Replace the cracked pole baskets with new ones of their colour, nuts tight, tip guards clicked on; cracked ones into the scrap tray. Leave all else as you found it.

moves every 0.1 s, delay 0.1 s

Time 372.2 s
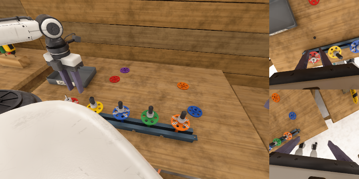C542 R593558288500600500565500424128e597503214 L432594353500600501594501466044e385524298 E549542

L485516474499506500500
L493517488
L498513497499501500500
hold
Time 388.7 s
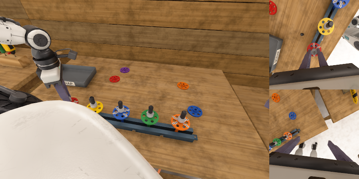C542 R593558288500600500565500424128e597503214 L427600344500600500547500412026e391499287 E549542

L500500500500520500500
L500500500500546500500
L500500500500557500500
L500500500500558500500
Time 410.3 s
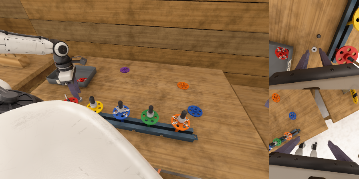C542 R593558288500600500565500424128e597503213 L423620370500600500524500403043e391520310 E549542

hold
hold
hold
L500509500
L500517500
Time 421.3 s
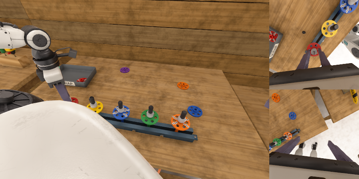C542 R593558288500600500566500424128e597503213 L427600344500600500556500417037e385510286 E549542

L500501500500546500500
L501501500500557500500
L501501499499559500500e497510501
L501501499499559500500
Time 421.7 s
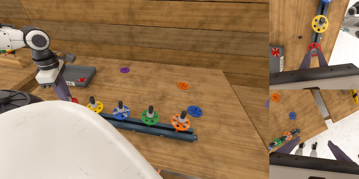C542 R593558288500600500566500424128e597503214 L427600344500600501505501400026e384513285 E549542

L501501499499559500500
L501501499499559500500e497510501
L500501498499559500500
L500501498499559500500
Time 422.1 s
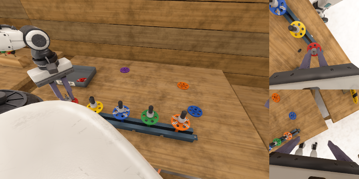C542 R593558288500600500565500424128e597503213 L427600344500600500426501433026e383517285 E549542

L500501498500559501500e498508500
L500501498500559501500
L500501498499559501500
L499501498499559501500e499507502
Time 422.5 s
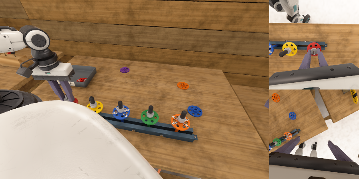C542 R593558288500600500566500424128e597503213 L427600344500600501401500515026e382520285 E549542

L499501498500558501500
L499501498500558501500
L499501498500559501500e499506500
L498501499500559501500
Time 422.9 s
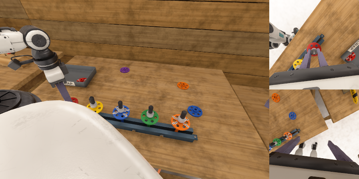C542 R593558288500600500566500424128e597503213 L427600344501600500440500580026e381522285 E549542

L498501499500559501500e498507499
L498501499501559501500
L498501499501559501500
L498501500501559501500e499506499
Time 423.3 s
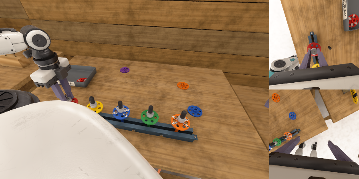C542 R593558288500600500566500424128e597503214 L427600344501600500534500594026e381525285 E549542

L498501500501559500500
L499501500501558500500
L499501500501558500500e500504499
L499501500501559500500
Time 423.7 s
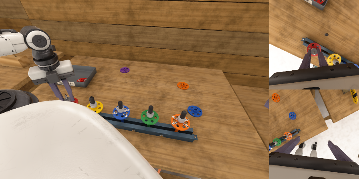C542 R593558288500600500566500424128e597503214 L427600344500600500594500533026e381527285 E549542

L499501500500555500511e499506499
L499501500500536500500
L500500500500515500500
L500500500500504500500
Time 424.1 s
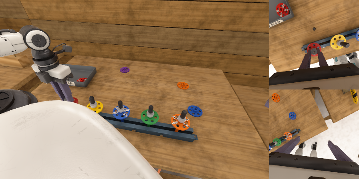C542 R593557288500600500565500424128e597503214 L427600344500600500593500463026e380529285 E549542

hold
hold
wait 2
L500500500500476500500
L500500500500451500500e500498500
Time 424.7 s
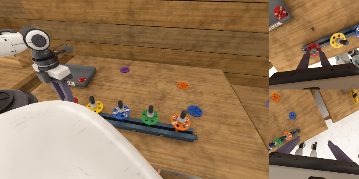C542 R593557288500600500566500424128e597503214 L427600344500600500590500457037e380529285 E549542

L500500500500442500500
L500501500500442500500
L500500500500442500500e500497499
L500500500500441500500
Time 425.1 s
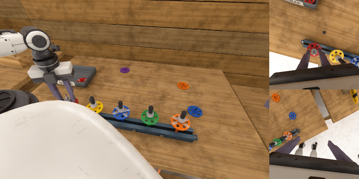C542 R593558288500600500566500424128e597503214 L427600344500600500594500535037e381527285 E549542

L500500500500441500500
L500500500500442501500e501496502
L500500500500442500500
L500500500500442500500
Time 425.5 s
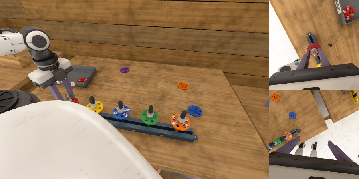C542 R593558288500600500565500424128e597503214 L427600344500600500532500595037e381525285 E549542

L499500500500441500500e501495500
L500500500500441500500
L500500500500442500500e501497501
L500500500500442500500
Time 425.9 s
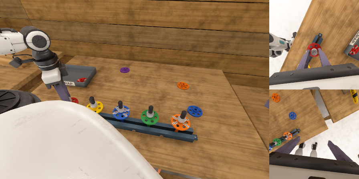C542 R593558288500600500566500424128e597503214 L427600344500600500447500585037e381523285 E549542

L500500500500442500500
L500500500500442500500e501494500
L500500500500441500500
L500500500500441499500
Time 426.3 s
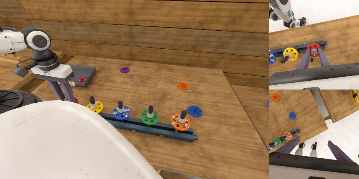C542 R593558288500600500566500424128e597503214 L427600344500600500401500513037e382520285 E549542

L500500500500442499500e502494499
L500500500500442500500
L500500500500442500500e503494502
L500500500500442500500
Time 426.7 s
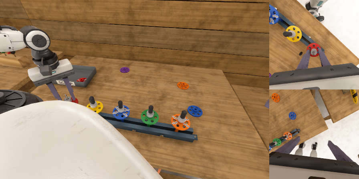C542 R593558288500600500565500424128e597503214 L427600344500600500427500431037e383517285 E549542

L500500500500441500500e502493500
L501500500500441500500
L500500500500442500500
L500500500500446500463e502493500
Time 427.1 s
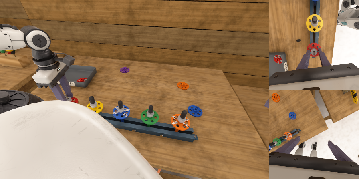C542 R593558288500600500566500424128e597503214 L427600344500600500507500400037e384513286 E549542

L500500500501464500500
L500500500501489500500
L500500500500520500500
L500500500500546500500
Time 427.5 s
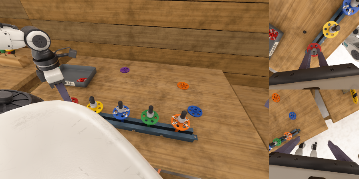C542 R593558288500600500566500424128e597503213 L427600344500600500557500418027e385511286 E549542

L500500499500557500500e496511498
L500500499500558500500
L500500499500558500500
L500500499500559500500e497509499
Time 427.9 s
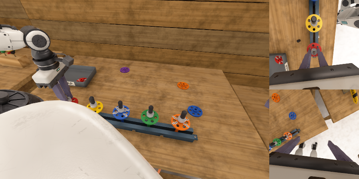C542 R593558288500600500565500424128e597503213 L427600344500600500483500401026e383515285 E549542

L500500499500559500500
L500500499500558500500
L500500499500558500500e498508500
L500500499500559500500
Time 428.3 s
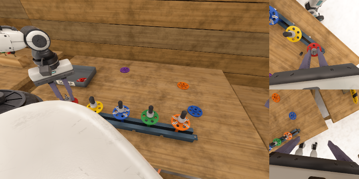C542 R593558288500600500566500424128e597503213 L427600344500600500419500442026e383518285 E549542

L500500498500559500500e498508499
L499500498500558500500
L499500498500558500500
L499500499500559500500e498507499
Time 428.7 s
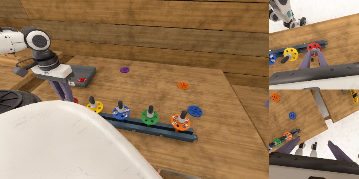C542 R593558288500600500566500424128e597503213 L427600344500600500407500536026e382521285 E549542

L499500499500559500500
L499500499500558500500
L499500499500558500500e499505499
L499500499501558500500
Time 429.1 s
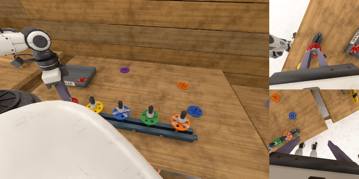C542 R593558288500600500566500424128e597503213 L427601344500600500459500591026e381523286 E549542

L499500499501558500500e499507498
L499500499500559500500
L499500499500559500500e499506499
L499500500501558500500
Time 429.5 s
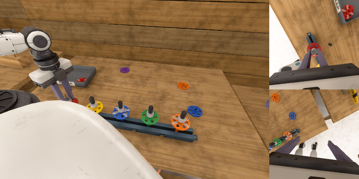C542 R593558288500600500565500424128e597503213 L427600344500600500545500589026e381526286 E549542

L499500500500558500500e499505499
L499500500500559500500
L499500500500559500500e499506499
L499500500500554500510
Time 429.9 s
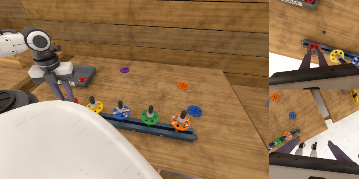C542 R593558288500600500566500424128e597503214 L427600344500600500599500511026e381527285 E549542

L500500500500535500500
L500500500500515500500
L500500500500505499500
hold
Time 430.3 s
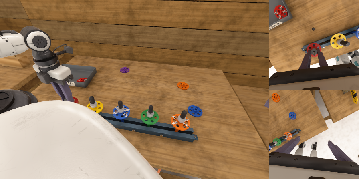C542 R593558288500600500566500424128e597503214 L427600344500600500590500457026e380529285 E549542

L500500500500500500500
hold
hold
hold
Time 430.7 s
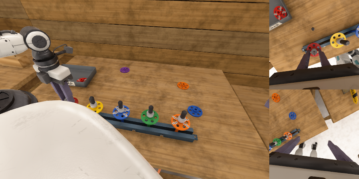C542 R593558288500600500566500424128e597503214 L427600344500600500590500456036e380529285 E549542

L500500500500475500500
L500500500500451500500e500499500
L500500500500442500500
L500500500500442500500
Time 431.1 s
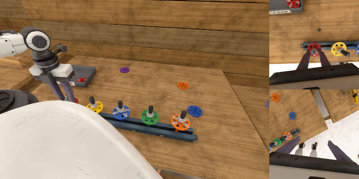C542 R593558288500600500566500424128e597503214 L427601344500600500600500502036e380528285 E549542

L500500500500442500500e501497501
L500500500500441500500
L500500500500441500500
L500499500500442500500e500496499
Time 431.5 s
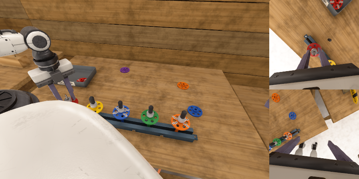C542 R593558288500600500565500424128e597503214 L427601344500600500561500579036e381526285 E549542

L500499500500442500500
L500500500500442500500
L500501500500442500500e501495500
L500500500500445500463
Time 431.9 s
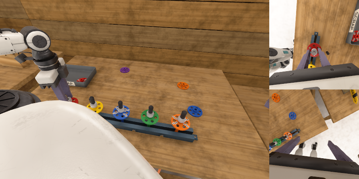C542 R593558288500600500566500424128e597503214 L427600344500600500489500599036e381524285 E549542

L500500499500464500500
L500500499500485500500
L500500500500496500500
hold
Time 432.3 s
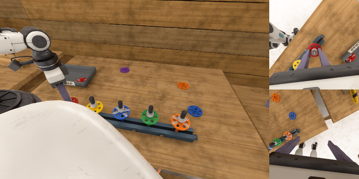C542 R593557288500600500566500424128e597503214 L427600344500600500438500579030e381522285 E549542

hold
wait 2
L500500500499520500500e499506502
L500500500499540500500
L501500500499546500500
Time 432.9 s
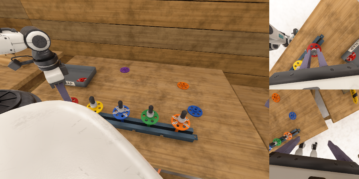C542 R593558288500600500566500424128e597503214 L427600344500600500448500585025e381523285 E549542

L501500500499547500500e499504501
L501500499500547500500
L501500499500545500500
L501500499499535500500e499504501
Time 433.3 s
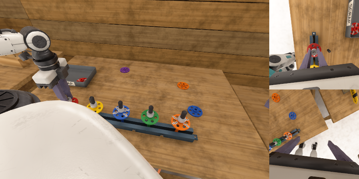C542 R593558288500600500566500424128e597503213 L427600344500600500516500599025e381525285 E549542

L501500499500525500500
L501500499500520500500
L501500498500518500500
L501500498500518500500
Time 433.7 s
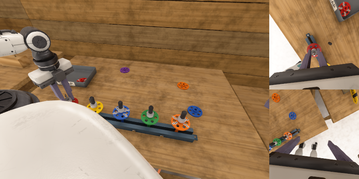C542 R593558288500600500566500424128e597503213 L427601344500600500556500583025e381526285 E549542

L501500498500519500500
L500500498500518500500e500505500
L500500498500518500500
L500500498500519501500
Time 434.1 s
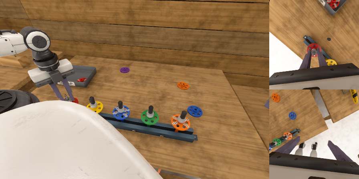C542 R593558288500600500566500424128e597503213 L427601344500600500574500567025e381527285 E549542

L500500498500519501500
L500500498500519500500
L500500500500497500500
hold
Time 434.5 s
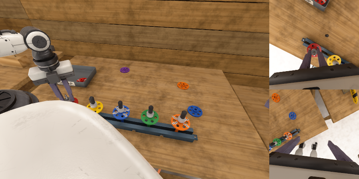C542 R593558288500600500565500424128e597503213 L427601344500600501591500542025e381527285 E549542

hold
hold
hold
L500500500500506500500
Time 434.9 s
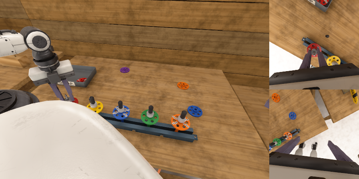C542 R593558288500600500566500424128e597503214 L427601344500600501587500549025e381526285 E549542

L500500500500513500500
L500500500500512500500
hold
hold
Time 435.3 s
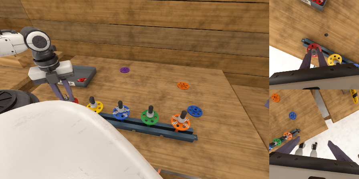C542 R593558288500600500566500424128e597503214 L427601344500600501592500540025e381526285 E549542

L500500500500503500519
hold
hold
hold
hold
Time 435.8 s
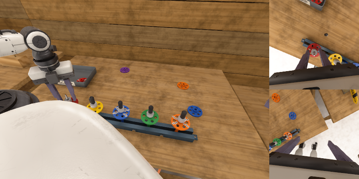C542 R593558288500600500566500424128e597503214 L427601344500600501592500538044e381526285 E549542

hold
L500497500500500500500
L500486500500495500500e499502498
L501473501500489500500e500499500
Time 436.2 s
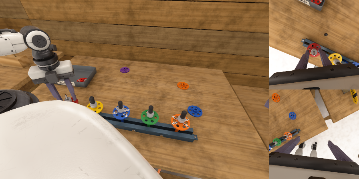C542 R593558288500600500566500424128e597503214 L427599344500600501592500539044e381526285 E549542

L505463509500481500500e503496512
L511464518499473500500
L517488528499472500500
L521516535500475500500
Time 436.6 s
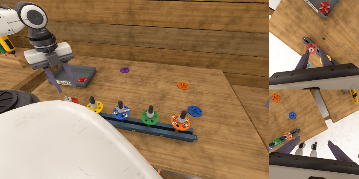C542 R593558288500600500566500424128e597503214 L430585350500600501575500566044e382525290 E549542

L520534534500478500500
L517541529500480500500
L513546522500481500500
L509548516501482500500
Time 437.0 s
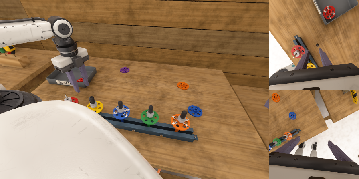C542 R593558288500600500566500424128e597503213 L439600363500600499550501587044e388526307 E549542

L505541509501485500500
L502530504501490500500
L500516502501495500500
hold
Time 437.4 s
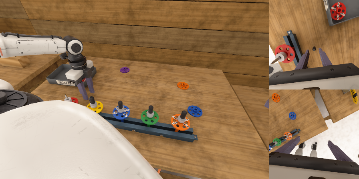C542 R593558288500600500566500424128e597503213 L441616367500600499532501595044e392527314 E549542

hold
L500500499
hold
L500500500500499500500
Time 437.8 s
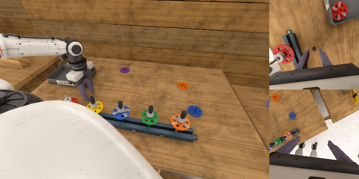C542 R593558288500600500565500424128e597503214 L441616367500600500531500595044e392527314 E549542

hold
hold
L500514500500501500500e501505503
L500526500
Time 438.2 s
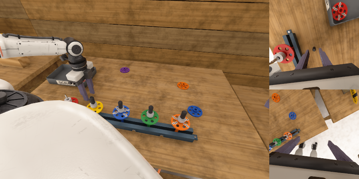C542 R593558288500600500566500424128e597503214 L441617367500600500531500595044e392527314 E549542

L500525501
L500518500
L500509500
L500503500
